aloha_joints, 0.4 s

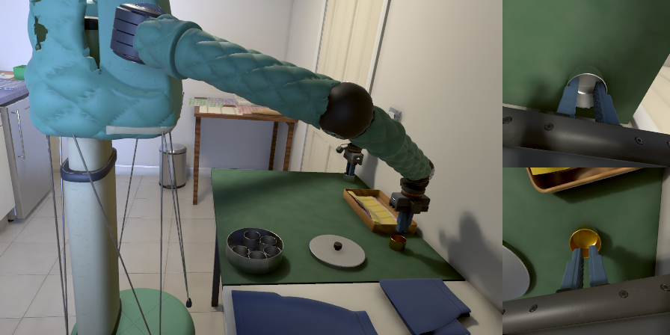R joints 80 36 -108 71 -91 64 -53, 917 -291 77, 0 0 -100, 100 0 0, 10. L joints 76 27 -108 55 -87 63 -150, 970 268 30, 0 0 -100, 0 100 0, 22. Torso joints 852. Base. Camera 226 -1238 646, 16 92 -36, 99 -14 9
[1.331, 0.472, -1.881, 0.968, -1.519, 1.094, -2.618, 0.20, 1.389, 0.627, -1.877, 1.244, -1.595, 1.125, -0.925, 0.09, 0.852, 0.000, 0.000, 0.000]

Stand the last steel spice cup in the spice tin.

[1.351, 0.489, -1.881, 1.005, -1.523, 1.107, -2.600, 0.28, 1.389, 0.627, -1.877, 1.245, -1.595, 1.125, -0.924, 0.09, 0.853, 0.000, 0.000, 0.000]
